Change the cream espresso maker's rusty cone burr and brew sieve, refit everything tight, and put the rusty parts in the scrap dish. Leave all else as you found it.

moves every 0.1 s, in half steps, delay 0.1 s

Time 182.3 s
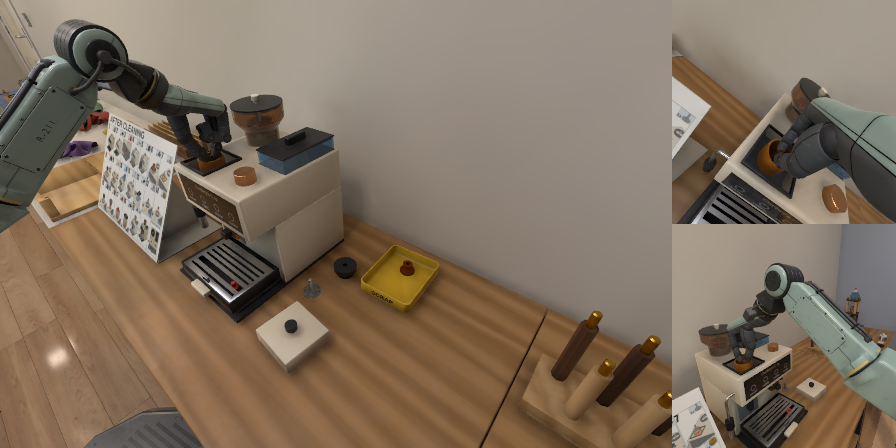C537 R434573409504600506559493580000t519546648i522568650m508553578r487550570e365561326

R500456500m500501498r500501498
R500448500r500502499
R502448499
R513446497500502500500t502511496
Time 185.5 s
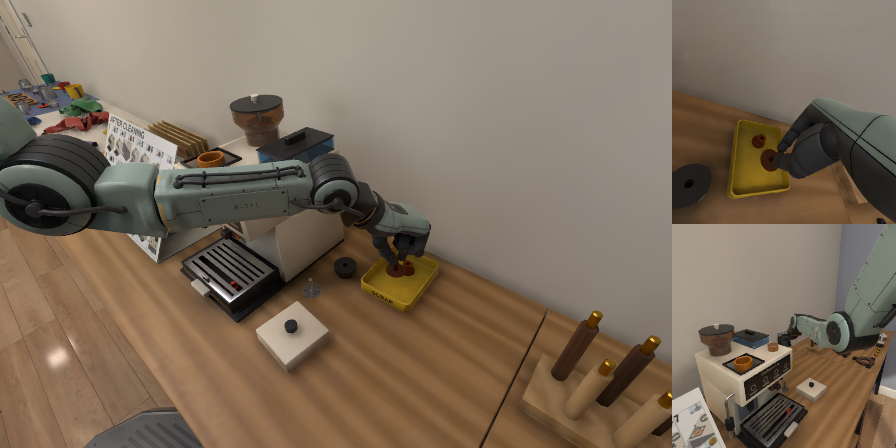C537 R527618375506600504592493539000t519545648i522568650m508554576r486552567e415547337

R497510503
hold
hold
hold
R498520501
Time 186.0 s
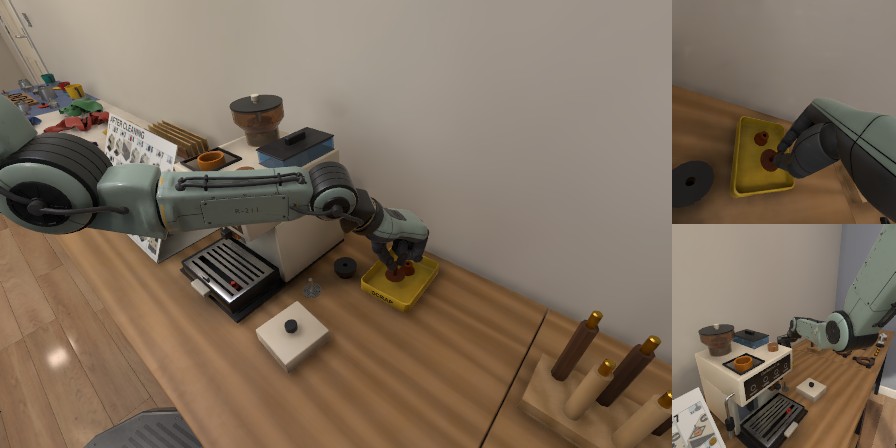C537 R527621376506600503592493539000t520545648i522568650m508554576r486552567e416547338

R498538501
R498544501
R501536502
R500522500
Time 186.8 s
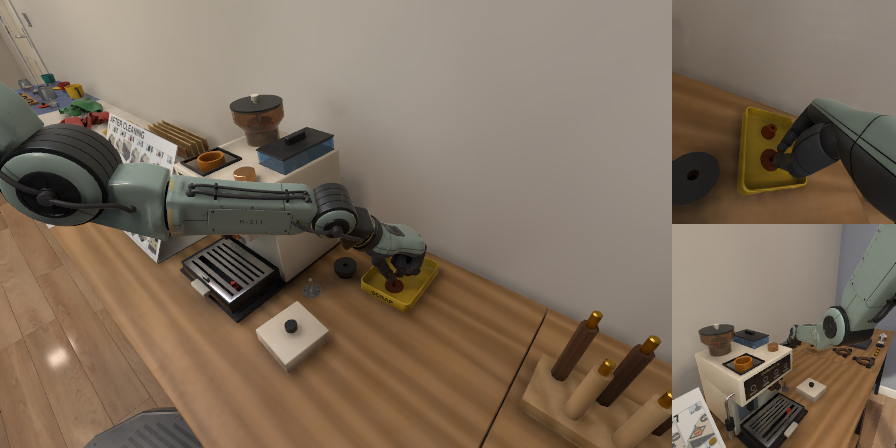C537 R527631376506600503592493539000t520545648i522568650m508554576r486552567e419545338

Rt500503499i500497499
Rt500499500i500501500
R500498500
R500482500t500499500i500501500
R497466500t500499500
R490460501500496500500t500497500i499503500
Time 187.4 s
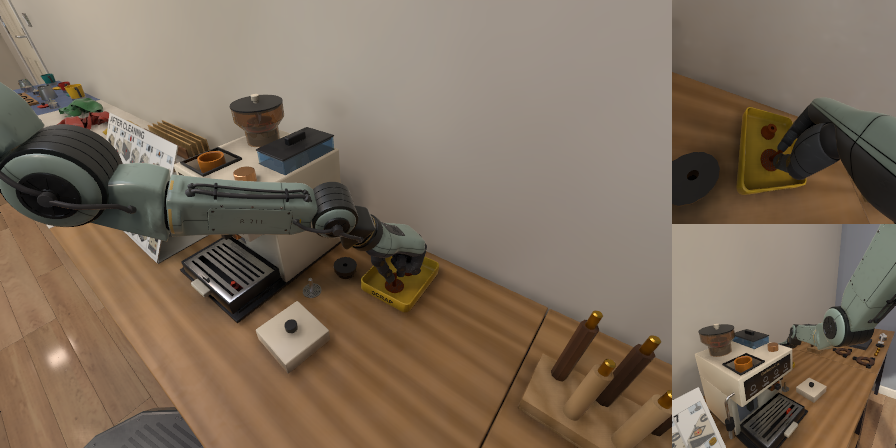C537 R527630376506600503592493539000t519544648i522569650m508554576r486552567e418545338

R477464501500488500500t500493500i499507500m500500502r500498504
R464472501500482500500t501490500i499510500m500499509r500499506
R453482500500476500500t501489501i499511500m500499506r500499506
R445490500500472500500i499507500m500497506r500499507
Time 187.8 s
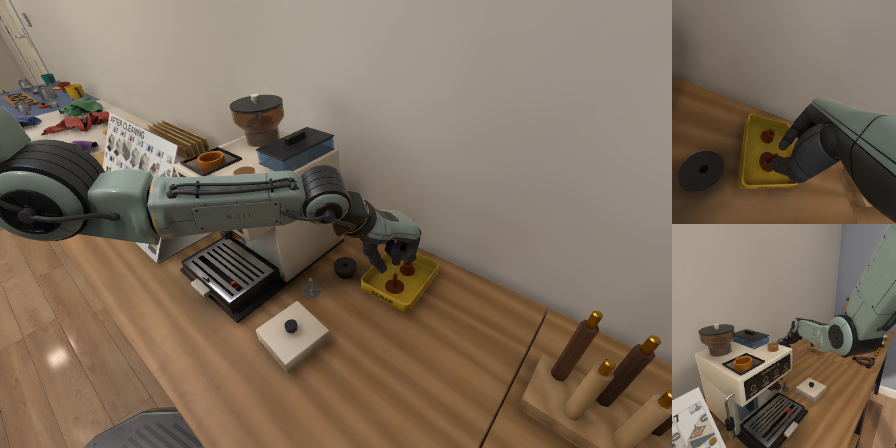C537 R523622376506600503589493544006t519539648i521574650m508554577r487551569e412549336

R442494500501468502500m500498505
R443498501501466502500r500498505
R446500501501466502500
R449502501501466502500m500501502
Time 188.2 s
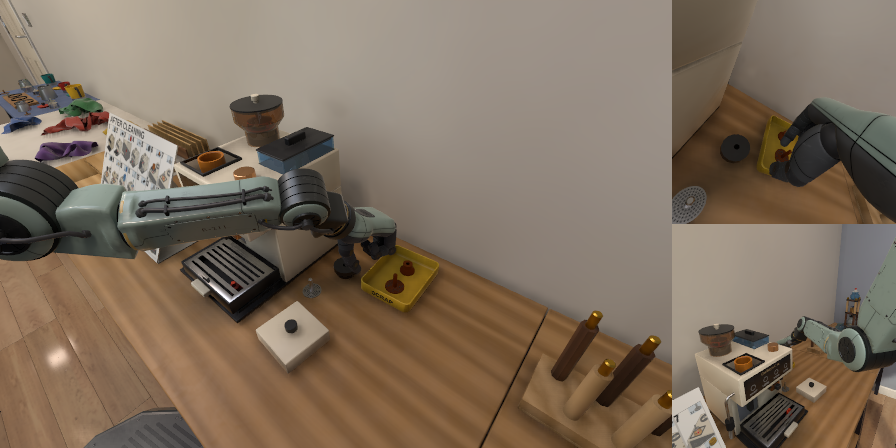C537 R511620376506600505577492563017t520530649i520582650m508551586r487549577e403554333

R449504501500466500500
R446506501500466500500m500501502
R442506500500466503500m500501502
R439506499500466503500
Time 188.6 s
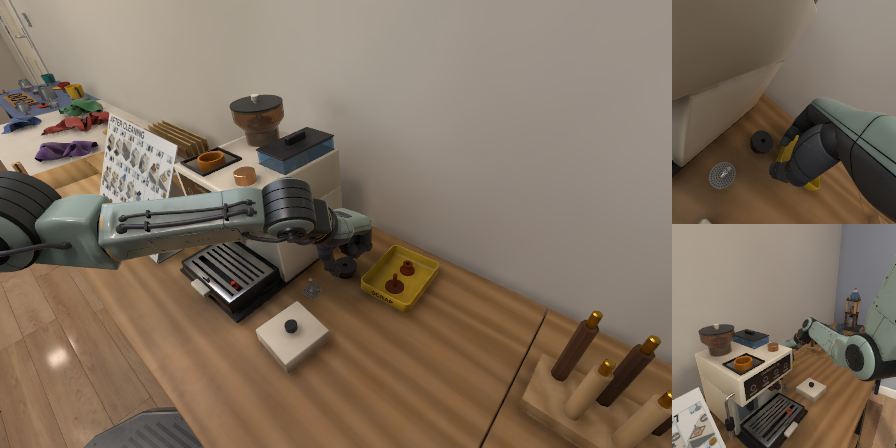C537 R498620376505600506556492582018t520530649i520583650m508551588r487548579e398556331

R438508501501470502500
R446510501501478502500
R460506502500486503500
R480504501
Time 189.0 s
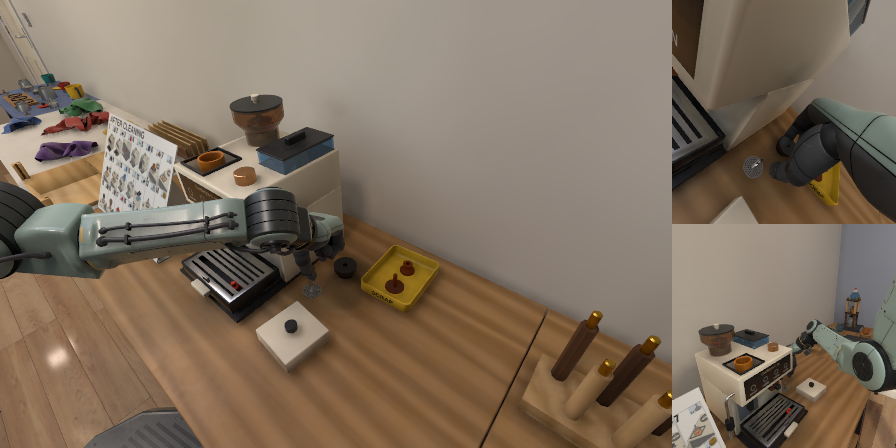C537 R485622377503600507537492593019t520530649i520583650m508552590r487548579e392557329

R494502500
R500500500500500500500
R500500500
R499504498t499504500i500497500
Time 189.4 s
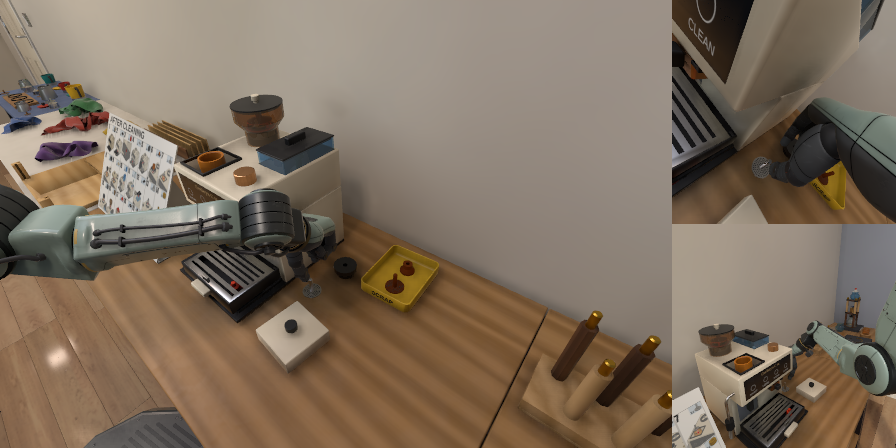C537 R482622377502600507534493594019t520530649i520583650m508552590r487548579e391558329

R497522497t500507500i501494500
R497540497i501494500
R499544498t500506500i501494500
R500536500t499506500i500494500
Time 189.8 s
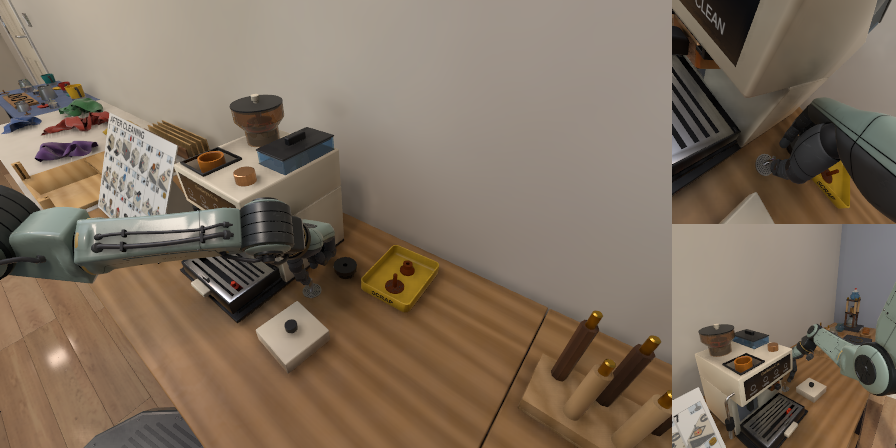C537 R482627376502600507534493594011t520535649i521578650m508552590r487548579e391558329

R500520500t499506500i500494500
R500506500t500506500i501494500
Rt500506500i501494500
Rt500507499i501494500
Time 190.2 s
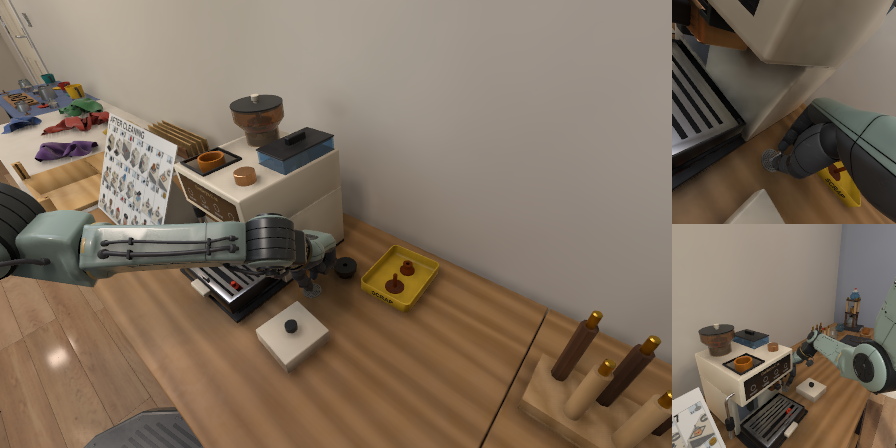C537 R482632376502600507534493594000t519542649i521571651m508552590r487548579e392557329

Rt500503499i500497499
R498502501t501507497i501493497m500500499r500500499
Rt502511496i502489496m500500496r500500497
Rt502514495i502487495r500500496
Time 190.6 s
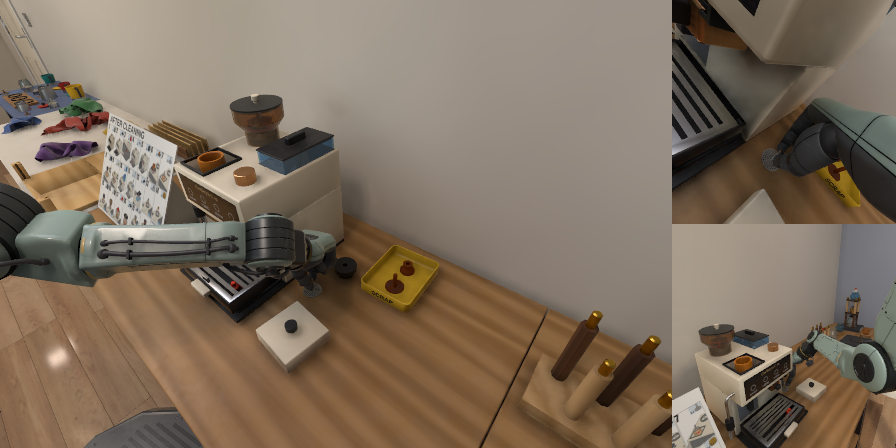C537 R482632376502600507534493594000t519544649i522568651m508552590r487548579e392558329

R500500500m500500496
Rm500500496r500500497
Rm500500496r500500497
R500500500m500500496r500500497
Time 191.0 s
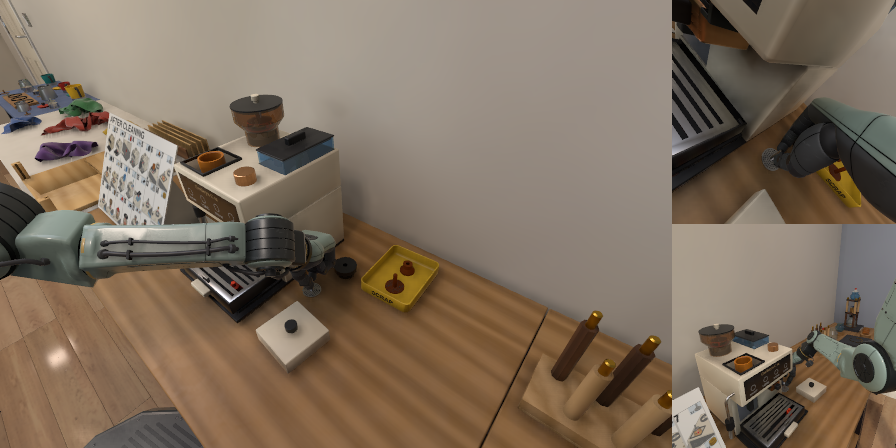C537 R481632376502600507534493594000t519545648i522568650m508552584r487548575e392558329

Rm500500496r500501497
Rm500500496r500501497
hold
Rm500501497r500501497
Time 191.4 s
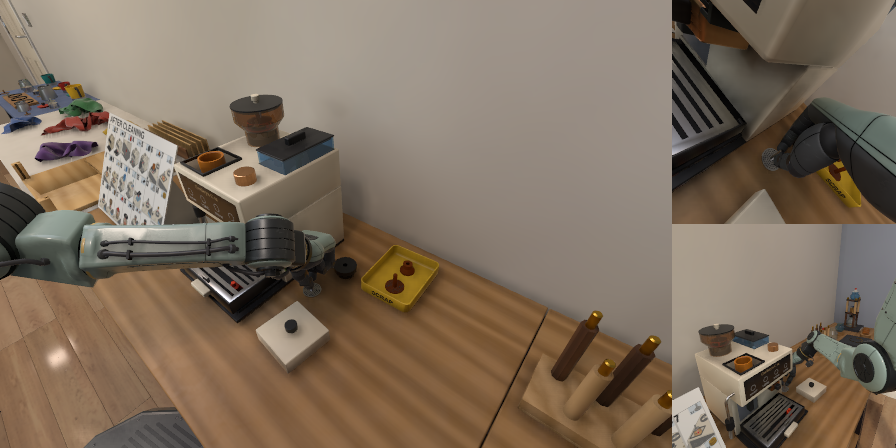C537 R481632376502600507534493594000t519545648i522568650m508553579r487549571e392558329

hold
R500488500
R500474500m500501499r500502499
R500464500
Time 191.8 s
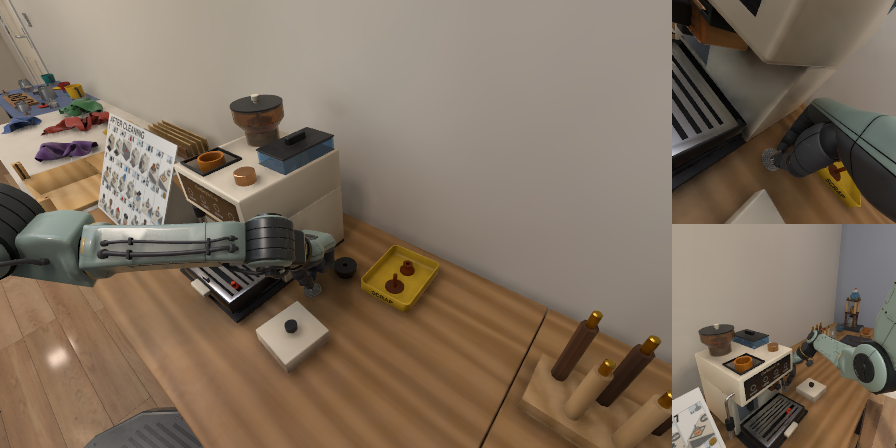C537 R481632376502600507534493594000t519545648i522568650m508554576r487550568e392558329

R500460500
R500456500
R500452500
R500448500
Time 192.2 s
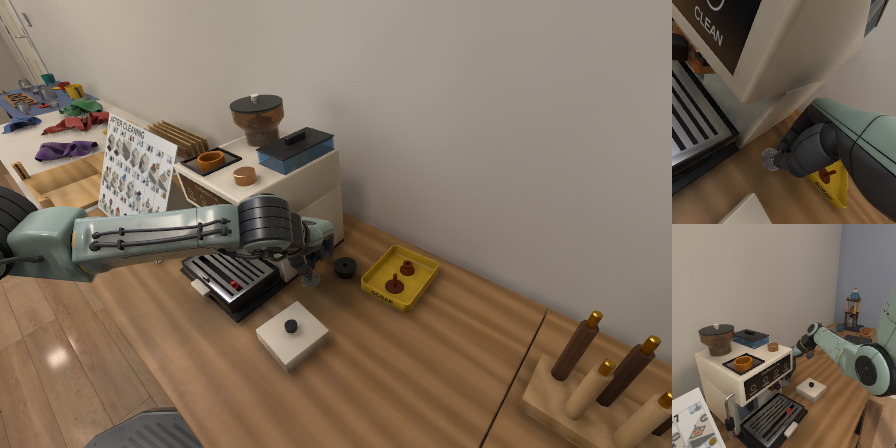C537 R482624376502600507534493594000t519545648i522568650m508554576r487552568e390558329

R500446500
R500444500
R500442500
R500440500
